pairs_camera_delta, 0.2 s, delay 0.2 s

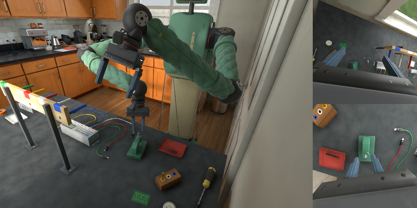R -93 127 821, -2 97 24, -100 -2 -3, 36. L -134 -53 497, -38 91 15, -86 -41 30, 110. Camera 1439, 3 -88 -48

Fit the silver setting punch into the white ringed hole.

R: position x=+1 y=-2 z=-1 | L: position x=+2 y=-2 z=+0
